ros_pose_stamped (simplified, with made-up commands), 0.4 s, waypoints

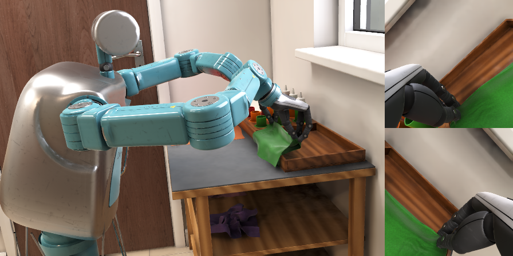R 687 -108 81, 14 1 -99, 99 8 14, 0, tips 15 40 125, 22 50 126, 2 47 124. L 672 92 80, 14 1 -99, -99 -8 -14, 0, tips 15 -40 125, 21 -50 126, 3 -46 123. Base. Camera 359 -1169 442, 4 96 -28, 99 -7 -9
right_pose: {position: {x: 0.6874, y: -0.1081, z: 0.0812}, orientation: {x: 0.678, y: 0.732, z: 0.051, w: 0.049}}
right_gripper: {position: 0.0000}
right_thumb: {thumb_x: 0.0152, thumb_y: 0.0400, thumb_z: 0.1253}
right_index: {index_x: 0.0217, index_y: 0.0502, index_z: 0.1256}
right_middle: {middle_x: 0.0024, middle_y: 0.0471, middle_z: 0.1239}
left_pose: {position: {x: 0.6718, y: 0.0922, z: 0.0803}, orientation: {x: -0.732, y: 0.677, z: -0.049, w: 0.051}}
left_gripper: {position: 0.0000}
left_thumb: {thumb_x: 0.0147, thumb_y: -0.0398, thumb_z: 0.1250}
left_index: {index_x: 0.0214, index_y: -0.0504, index_z: 0.1257}
left_middle: {middle_x: 0.0028, middle_y: -0.0458, middle_z: 0.1234}
base: {forward: 0.0000, left: 0.0000, turn_left: 0.000}

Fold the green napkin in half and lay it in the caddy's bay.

right_pose: {position: {x: 0.7413, y: -0.1037, z: 0.0680}, orientation: {x: 0.674, y: 0.727, z: 0.095, w: 0.088}}
right_gripper: {position: 0.0003}
right_thumb: {thumb_x: 0.0193, thumb_y: 0.0771, thumb_z: 0.1063}
right_index: {index_x: 0.0179, index_y: 0.0266, index_z: 0.1134}
right_middle: {middle_x: 0.0047, middle_y: 0.0389, middle_z: 0.1190}
left_pose: {position: {x: 0.7254, y: 0.0964, z: 0.0675}, orientation: {x: -0.729, y: 0.673, z: -0.087, w: 0.093}}
left_thumb: {thumb_x: 0.0198, thumb_y: -0.0762, thumb_z: 0.1060}
left_index: {index_x: 0.0182, index_y: -0.0251, index_z: 0.1122}
left_middle: {middle_x: 0.0054, middle_y: -0.0378, middle_z: 0.1183}
base: {forward: -0.0005, left: 0.0000, turn_left: 0.000}
